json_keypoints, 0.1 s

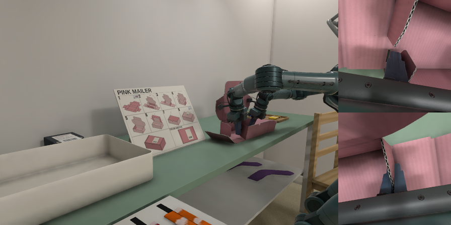R 514 -40 18, 38 -4 -92, -11 -99 -1, 2. L 488 183 34, 2 -27 -96, -13 -96 26, 0. Base. Camera 0 1288 331, 64 -75 -17, -76 -65 0
{"right": {"points": [468.5, -35.3, 128.6, 515.4, -28.7, 17.8, 512.9, -50.8, 17.6]}, "left": {"points": [485.7, 214.7, 150.1, 486.5, 173.2, 37.1, 489.1, 192.3, 31.8]}, "base": [0.0, 0.0, 0.000]}

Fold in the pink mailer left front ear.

{"right": {"points": [471.2, -36.7, 114.1, 517.0, -31.1, 2.9, 514.9, -51.0, 2.8]}, "left": {"points": [481.3, 183.9, 151.0, 478.3, 153.8, 34.4, 481.0, 173.7, 31.0]}}
